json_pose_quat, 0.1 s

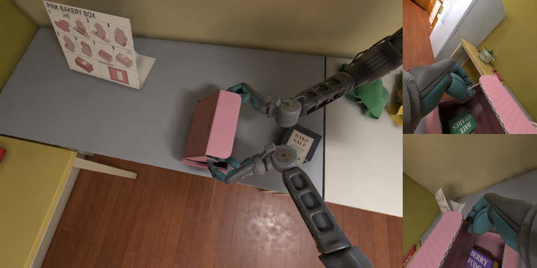R 574 -66 933, 93 27 -26, 25 -96 -9, 0, tips 15 37 124, 21 51 125, 5 51 125, -12 56 121. L 579 171 929, 90 -33 -27, -32 -94 8, 0, tips 16 -38 124, 21 -53 126, 4 -53 124, -12 -60 121. Base. Camera 541 273 1545, 14 -29 -95, -98 -18 -9
{"right": {"position": [0.574, -0.066, 0.933], "rotation": [0.114, -0.790, -0.075, -0.598], "gripper": 0.000, "thumb": [0.015, 0.037, 0.124], "index": [0.021, 0.051, 0.125], "middle": [0.005, 0.051, 0.125], "ring": [-0.012, 0.056, 0.121]}, "left": {"position": [0.579, 0.171, 0.929], "rotation": [0.129, 0.791, -0.106, 0.588], "gripper": 0.000, "thumb": [0.016, -0.038, 0.124], "index": [0.021, -0.053, 0.126], "middle": [0.004, -0.053, 0.124], "ring": [-0.012, -0.060, 0.121]}, "base": [0.000, 0.000, 0.000]}

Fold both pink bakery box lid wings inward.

{"right": {"position": [0.567, -0.066, 0.916], "rotation": [0.129, -0.791, -0.085, -0.591], "thumb": [0.016, 0.049, 0.120], "index": [0.020, 0.042, 0.121], "middle": [0.005, 0.045, 0.122], "ring": [-0.012, 0.056, 0.120]}, "left": {"position": [0.572, 0.172, 0.912], "rotation": [0.138, 0.793, -0.117, 0.582], "thumb": [0.016, -0.051, 0.119], "index": [0.020, -0.044, 0.122], "middle": [0.004, -0.050, 0.122]}}
